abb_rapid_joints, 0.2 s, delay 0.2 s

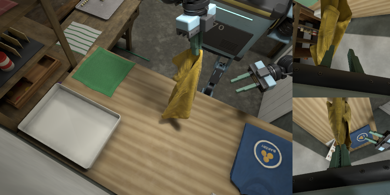R joints 129 17 -67 66 104 -103 -11, 523 -58 540, 14 34 -93, -94 35 -1, 2. L joints 88 69 -68 141 52 -37 41, 436 132 355, 63 -69 -35, 73 68 0, 35. Torso joints 478. Base. Camera 961 -24 991, -43 -18 -89, -47 88 4
T_ROB_R: MoveAbsJ [129.0,16.8,-67.2,65.9,104.5,-103.3,-10.9], vmax, fine, tool0;
T_ROB_R: g_MoveTo 2.5;
T_ROB_L: MoveAbsJ [88.3,69.0,-67.6,141.1,51.8,-37.1,41.1], vmax, fine, tool0;
T_ROB_L: g_MoveTo 35.0;
Set_torso [478.3];
Set_base [0.0,0.0,0.0];

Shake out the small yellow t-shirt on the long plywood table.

T_ROB_R: MoveAbsJ [129.9,18.2,-69.1,70.0,100.5,-101.1,5.9], vmax, fine, tool0;
T_ROB_R: g_MoveTo 3.1;
T_ROB_L: MoveAbsJ [88.8,65.5,-67.3,139.8,50.2,-41.2,43.5], vmax, fine, tool0;
